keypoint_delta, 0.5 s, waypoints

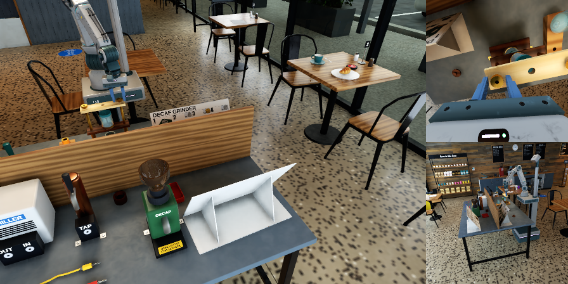R -472 634 1258, 0 100 0, -97 0 -23, 38. Base. Camera 949, 0 58 81, 100 1 0

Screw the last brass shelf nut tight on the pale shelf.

R499500500492500521511500479 B500500500
